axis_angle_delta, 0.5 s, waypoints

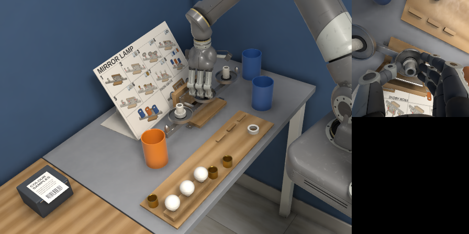R 644 -30 118, -2 3 -100, -49 87 3, 44, tips 0 -35 175, 30 32 178, 0 32 179, -30 32 178. Base. Camera -240 796 948, 62 -48 -62, -66 -74 -9

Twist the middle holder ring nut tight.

position: 0.0 0.0 0.0; rotation: 0.00 0.00 -1.00 5.9; gripper: 3.3; thumb: 0.0 0.7 0.1; index: 0.0 -0.8 0.0; middle: 0.0 -0.3 -0.1; ring: 0.0 -0.7 0.0
base: 0.0 0.0 0.0
